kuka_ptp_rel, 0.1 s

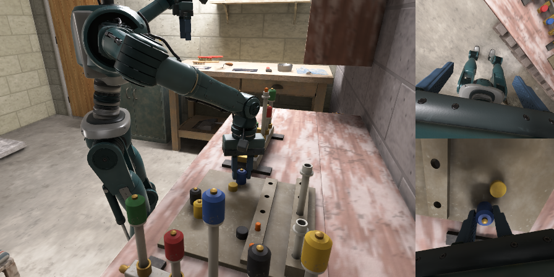R joints 81 82 -109 103 -98 64 -57, 363 -446 38, 0 0 -100, -99 17 0, 29. L joints 120 28 -81 115 -56 98 -88, 301 59 389, 0 0 -100, 0 -100 0, 110. Torso joints 482. Base. Camera 96 -1094 458, 23 89 -40, 97 -25 0

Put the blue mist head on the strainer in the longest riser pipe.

R: PTP_REL {A1 0.18, A2 0.08, A3 0.17, A4 0.29, A5 0.00, A6 0.36, A7 0.17}
R: GRIP(0.2)
